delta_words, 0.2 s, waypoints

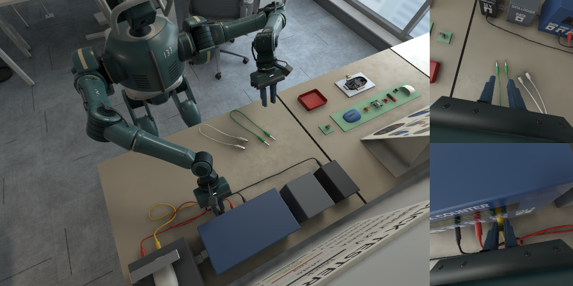R 13 769 161, 26 82 -50, -90 1 -44, 12. L 198 631 535, 19 90 -38, -90 0 -44, 27. Base. Camera 813, 0 87 49, 100 0 0

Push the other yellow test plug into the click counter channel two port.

R left 2 down 1 away 1 cw 1 open 15 L right 0 B500500500
